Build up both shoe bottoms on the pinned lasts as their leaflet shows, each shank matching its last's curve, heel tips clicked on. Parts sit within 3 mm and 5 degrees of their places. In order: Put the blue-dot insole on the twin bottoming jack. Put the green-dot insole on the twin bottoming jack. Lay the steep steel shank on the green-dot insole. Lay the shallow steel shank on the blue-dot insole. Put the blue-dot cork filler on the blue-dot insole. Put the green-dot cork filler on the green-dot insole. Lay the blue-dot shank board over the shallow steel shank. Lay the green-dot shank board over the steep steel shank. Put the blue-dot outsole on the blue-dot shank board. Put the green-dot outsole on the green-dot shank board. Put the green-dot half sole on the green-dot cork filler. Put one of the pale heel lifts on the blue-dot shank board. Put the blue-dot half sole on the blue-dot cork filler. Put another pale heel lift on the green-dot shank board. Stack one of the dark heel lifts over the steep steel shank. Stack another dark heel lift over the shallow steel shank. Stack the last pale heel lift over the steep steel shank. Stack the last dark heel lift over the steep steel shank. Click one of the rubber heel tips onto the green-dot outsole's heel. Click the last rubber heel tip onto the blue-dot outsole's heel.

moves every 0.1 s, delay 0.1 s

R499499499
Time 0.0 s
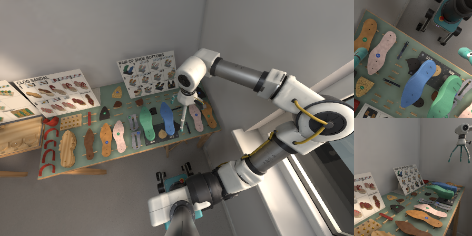C566 R510653323500600500404500471175t500404700i583548700m417548700e587572279

hold
R499500499e502499502
Re502496502
Re501492502
R499500498e501489503
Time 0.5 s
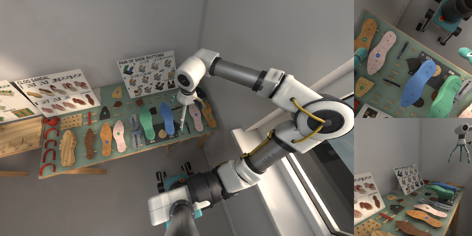C566 R509655325500600500404500471175t500404700i583548700m417548700e587573281

Re501486503
Re500484504
Re500482505
Re500481506
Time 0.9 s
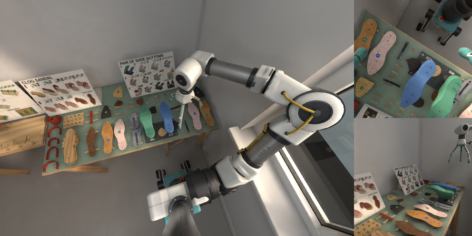C566 R507662331500600500404500472175t500404700i583548700m417548700e584574288

Re500480506
Re499480506
Re500481506
Re500482507
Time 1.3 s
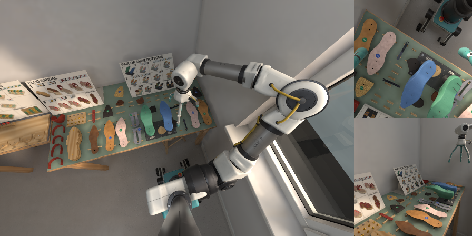C566 R505671337500600500404500471175t500404700i583548700m417548700e581575296

Re501483508
R500498498e501485508
Re502487508
Re502490507
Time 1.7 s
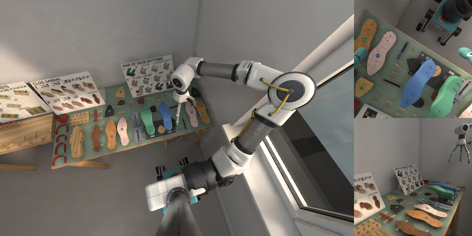C566 R504680341500600500404500471175t500404700i583548700m417548700e579577303

R499498499e501492505
Re501495504
hold
hold
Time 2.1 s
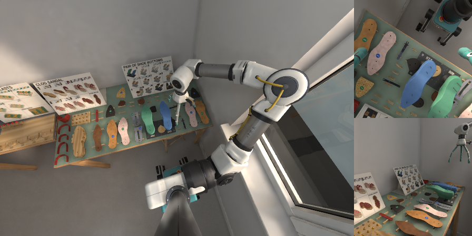C566 R503683343500600500404500471175t500404700i583548700m417548700e578578306

hold
hold
R499498498 B501502500
B502508500
B504516500
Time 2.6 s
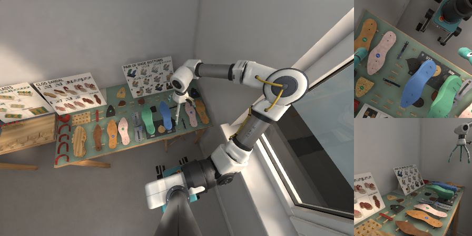C566 R503683343499600500404499471175t500404700i583548700m417548700e576578306

B506525500
B508534500
B510542501
B512548501
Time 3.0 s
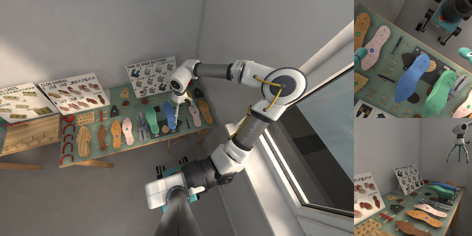C566 R500683342499600500404499471175t500404700i583548700m417548700e573577306

B514554501
B515559500
B516563500
B517567501
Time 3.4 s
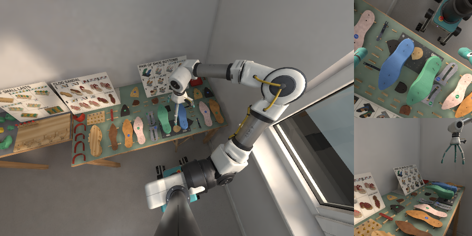C566 R501683342500600500404500471175t500404700i583548700m417548700e575577306

B518569501
B518571501
B518571501
B518570501
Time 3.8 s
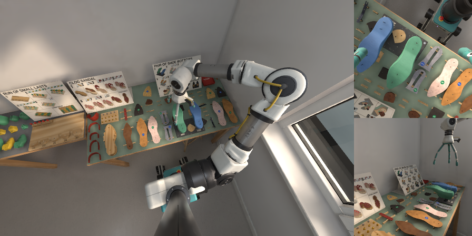C566 R502683343500600500404500471175t500404700i583548700m417548700e576578306

B517567501
B516563501
B515559501
B514554501
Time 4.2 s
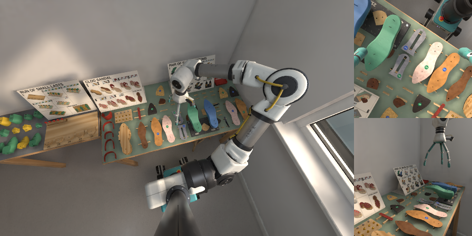C566 R504683343500600500404500471175t500404700i583548700m417548700e579578306

B512548500
B510541500
B508533501
B506525501
